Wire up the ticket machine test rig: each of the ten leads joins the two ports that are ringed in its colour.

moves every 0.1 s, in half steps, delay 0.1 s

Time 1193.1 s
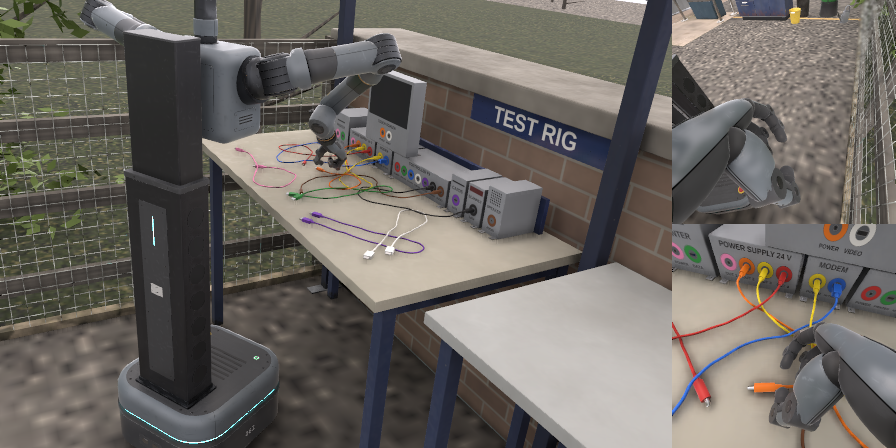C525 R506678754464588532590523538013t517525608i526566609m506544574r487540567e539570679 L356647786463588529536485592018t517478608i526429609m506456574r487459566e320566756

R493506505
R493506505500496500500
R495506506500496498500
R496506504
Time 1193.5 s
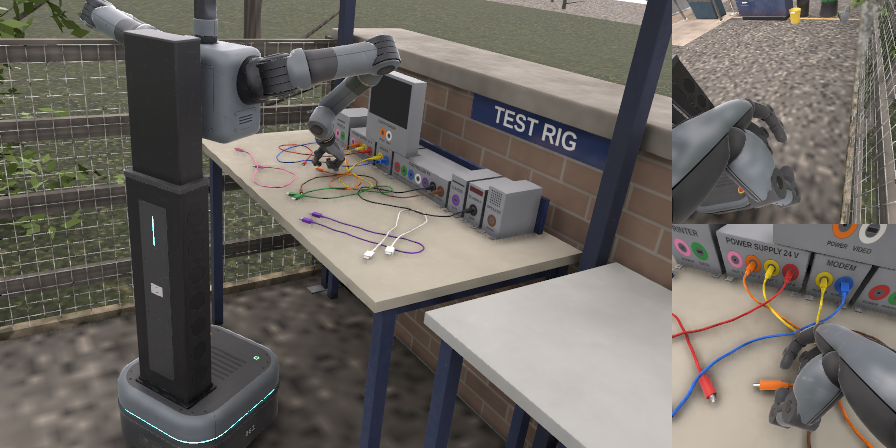C525 R504680755464588531589523540013t517525608i526566609m506544574r487540567e538571682 L356647786463588529536485592018t517478608i526429609m506456574r487459566e320566756

R496506504500498500500
R498508504
R498508504
R496508502
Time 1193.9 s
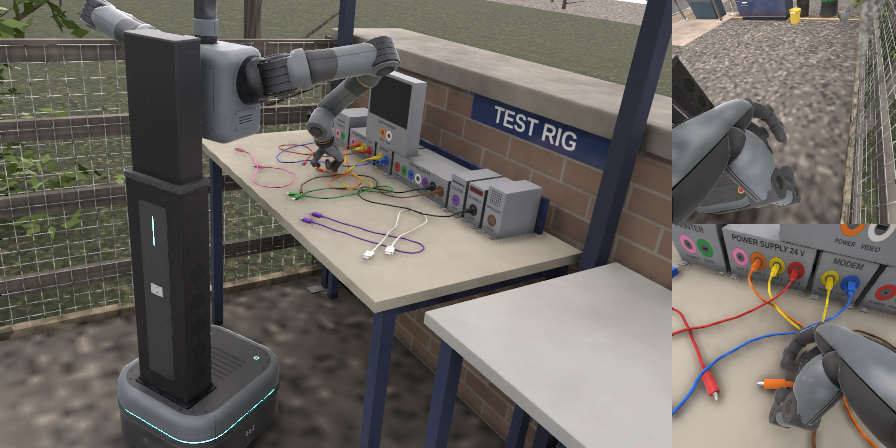C525 R503682756464588530588522541013t517525608i526566609m506544574r487540567e538572683 L356647786463588529536485592018t517478608i526429609m506456574r487459566e320566756

R498510502
R500510502
R500508500
R500506500
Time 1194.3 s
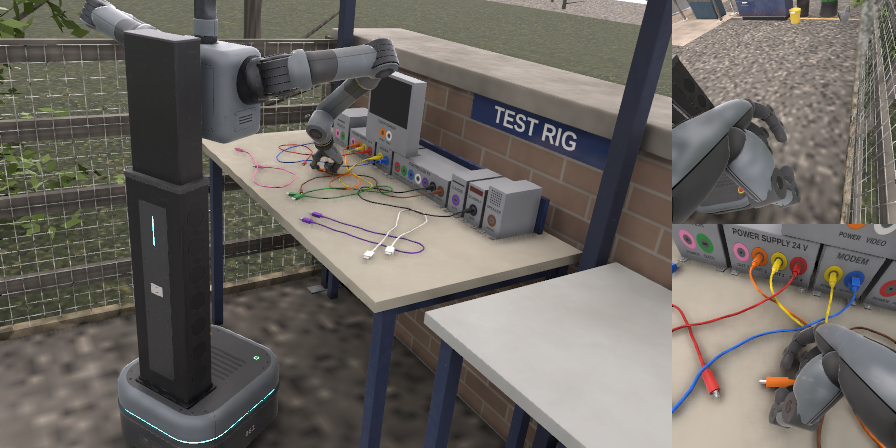C525 R503684757464588530588522541013t517525608i526566609m506544574r487540567e538574684 L356647786463588529536485592018t517478608i526429609m506456574r487459566e320566756

R500508500
R500508498
R500500500i500501500
hold
